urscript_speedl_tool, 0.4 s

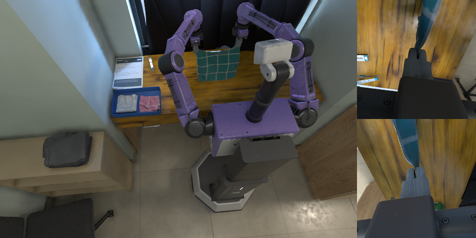R 313 873 956, 3 100 0, -8 0 100, 2. L 63 886 934, 9 100 0, 8 -1 -100, 2. Base. Camera 1179, -4 88 47, 100 4 0

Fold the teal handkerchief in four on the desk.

speedl(in_tool([-0.003, 0.043, 0.007, 0.00, 0.00, 0.00]), a=5) # right
rq_move(255) # right
speedl(in_tool([-0.005, -0.044, 0.003, 0.00, 0.00, 0.00]), a=5) # left
rq_move(255) # left
set_base([0.000, 0.000, 0.000])
